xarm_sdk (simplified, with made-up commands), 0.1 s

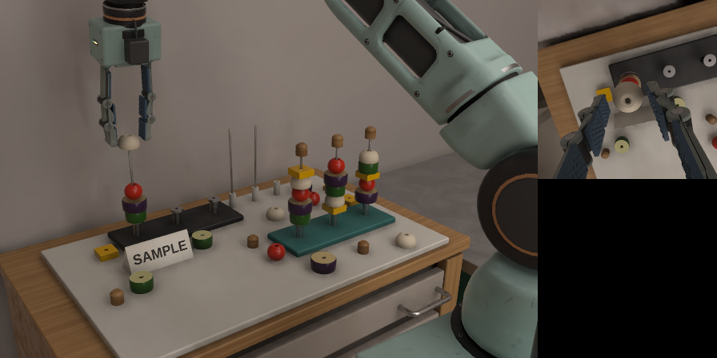R 689 160 220, 15 1 -99, 6 -100 0, 47. Base. Camera -242 476 517, 78 -50 -37, -54 -84 0
arm.set_servo_cartesian([688.6, 160.3, 220.0, 179.9, -8.4, 3.5])
arm.set_gripper_position(287)
base.move(0.0, 0.0, 0.0)

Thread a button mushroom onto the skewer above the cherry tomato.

arm.set_servo_cartesian([690.6, 160.2, 233.0, 179.9, -4.3, 3.5])
base.move(-0.2, -0.2, 0.0)
